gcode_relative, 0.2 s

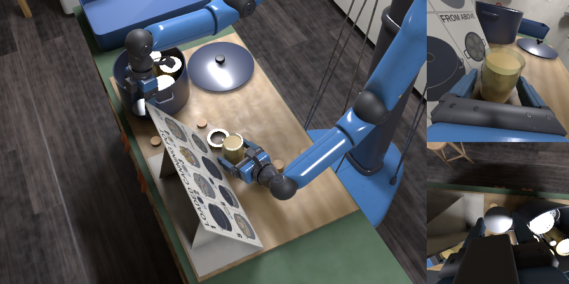R 745 -152 183, 17 3 -99, 18 -98 0, 62. L 562 52 50, 16 -93 -32, -98 -18 0, 86. Base. Camera 941 781 1288, -23 -53 -82, -87 48 -6

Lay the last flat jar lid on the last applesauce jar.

T1 G91 G1 X0.0 Y0.0 Z0.0 A0.0 B0.0 C0.0 S58.2
T2 G91 G1 X0.0 Y0.0 Z0.0 A0.0 B0.0 C0.0 S48.2
